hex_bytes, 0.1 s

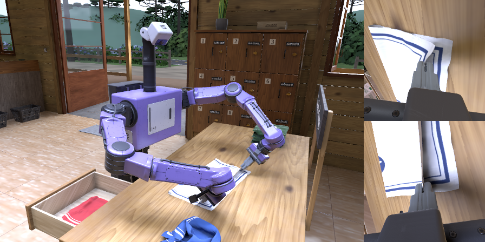R 99 572 862, -18 75 64, 66 57 -49, 2. L 323 572 1142, -53 81 24, 51 53 -67, 2. Base. Camera 1414, 1 29 96, 100 -2 0

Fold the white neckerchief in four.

7F483581280E7E87FFFFF81484581B800800800FFF800800800
